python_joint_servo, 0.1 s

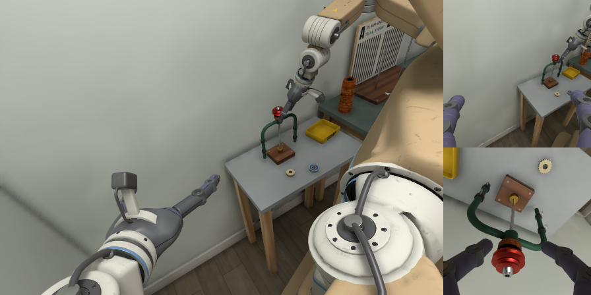R joints 109 33 -109 121 -70 -14 80, 422 -213 244, 38 4 -92, -11 99 0, 60, tips 0 -38 146, 0 38 146. L joints 69 123 -56 136 -17 37 -172, 308 330 479, 60 -69 -39, -75 -66 1, 126, tips 0 75 146, 0 -74 147. Torso joints 515. Base. Camera 29 421 779, 59 -46 -66, -73 -66 -19
right.servo_j([1.908, 0.575, -1.911, 2.113, -1.229, -0.243, 1.399])
right.gripper.move(0.060)
right.move_thumb(0.000, -0.038, 0.146)
right.move_index(0.000, 0.038, 0.146)
left.servo_j([1.212, 2.147, -0.982, 2.377, -0.303, 0.641, -3.005])
left.gripper.move(0.126)
left.move_thumb(0.000, 0.075, 0.146)
left.move_index(0.000, -0.074, 0.147)
torso.move(0.515)
base.move(0.000, 0.000, 0.000)

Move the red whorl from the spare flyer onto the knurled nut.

right.servo_j([1.910, 0.589, -1.908, 2.062, -1.222, -0.258, 1.360])
right.move_thumb(0.000, -0.039, 0.146)
right.move_index(0.000, 0.038, 0.147)
left.servo_j([1.211, 2.146, -0.981, 2.376, -0.304, 0.641, -3.006])
